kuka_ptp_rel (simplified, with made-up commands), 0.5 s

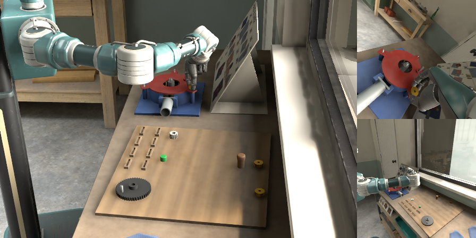R joints 93 45 -99 90 122 -58 -52, 541 -78 81, -3 1 -100, 5 100 1, 17, tips 15 29 124, 24 62 126, 6 61 125, -10 43 56, -22 42 51. Torso joints 601. Base. Camera 152 -1812 906, 17 86 -47, 98 -21 -3

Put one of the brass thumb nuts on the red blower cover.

PTP_REL {A1 4.26, A2 3.18, A3 -6.06, A4 9.04, A5 -12.12, A6 12.36, A7 24.23}
GRIP(1.9)
SET_index({index_x -0.6, index_y -1.1, index_z 0.4})
SET_torso({t1 1.3})
